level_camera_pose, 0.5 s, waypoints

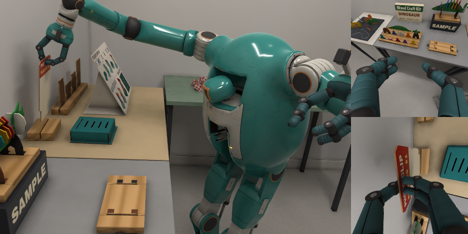R -432 255 1085, -40 91 -4, 91 40 12, 0, tips 0 -20 146, 12 -6 136, -12 -6 135. L 261 209 523, -71 64 -29, -31 8 95, 53, tips 0 36 145, 12 -34 147, -12 -34 146. Base. Camera 528, 3 37 93, 100 -7 0
R392564521460591496591540512000t500500500i500500500m500500500 L565552381429564471469508595053t500500500i500500500m500500500 B500500500

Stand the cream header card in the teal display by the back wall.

R438568524432573498573568503000t500512496i500495497m500495497
